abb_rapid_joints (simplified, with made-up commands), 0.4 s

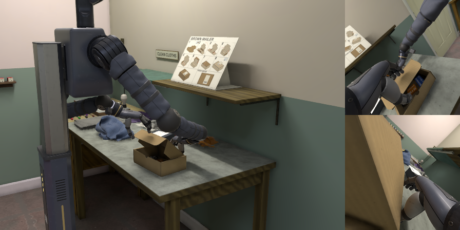R joints 33 24 -59 63 107 -57 -96, 459 -42 45, -4 34 -94, -12 93 34, 87, tips 15 -4 124, 21 98 125, 4 97 125, -12 98 122, -27 97 106. L joints -23 12 -60 129 -47 -59 37, 267 -51 186, 31 -12 -94, -87 36 -34, 63, tips 15 -8 124, 21 -87 126, 4 -86 125, -13 -86 122, -27 -84 111. Torso joints 829. Base. Camera -382 -1458 651, 49 84 -24, 86 -50 0
T_ROB_R: MoveAbsJ [33.4,24.3,-59.1,62.7,107.2,-57.5,-95.6], v10, fine, tool0;
T_ROB_R: g_MoveTo 86.7;
T_ROB_R: Set_thumb [14.7,-4.1,124.1];
T_ROB_R: Set_index [21.1,97.9,125.3];
T_ROB_R: Set_middle [3.7,97.5,125.5];
T_ROB_R: Set_ring [-12.2,98.1,121.5];
T_ROB_R: Set_little [-27.2,97.4,105.9];
T_ROB_L: MoveAbsJ [-23.4,11.8,-59.5,128.8,-47.0,-58.5,37.1], v10, fine, tool0;
T_ROB_L: g_MoveTo 63.1;
T_ROB_L: Set_thumb [15.1,-8.4,124.1];
T_ROB_L: Set_index [20.8,-86.9,125.6];
T_ROB_L: Set_middle [3.7,-86.0,125.0];
T_ROB_L: Set_ring [-12.6,-86.2,121.7];
T_ROB_L: Set_little [-27.1,-83.9,110.6];
Set_torso [829.4];
Set_base [0.0,0.0,0.0];

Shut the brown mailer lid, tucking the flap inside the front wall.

T_ROB_R: MoveAbsJ [33.4,24.3,-59.1,62.8,107.3,-57.5,-95.6], v10, fine, tool0;
T_ROB_R: g_MoveTo 86.9;
T_ROB_R: Set_thumb [14.9,-4.1,124.1];
T_ROB_R: Set_index [21.2,97.8,125.3];
T_ROB_R: Set_middle [3.8,97.0,125.5];
T_ROB_R: Set_ring [-12.2,98.3,121.5];
T_ROB_R: Set_little [-27.5,99.1,105.8];
T_ROB_L: MoveAbsJ [-15.1,12.3,-53.1,126.7,-31.4,-60.5,31.2], v150, fine, tool0;
T_ROB_L: g_MoveTo 54.7;
T_ROB_L: Set_thumb [15.0,-12.0,124.1];
T_ROB_L: Set_index [20.8,-84.2,125.6];
T_ROB_L: Set_middle [3.7,-84.4,125.0];
T_ROB_L: Set_ring [-12.6,-85.1,121.7];
T_ROB_L: Set_little [-28.0,-87.2,109.1];
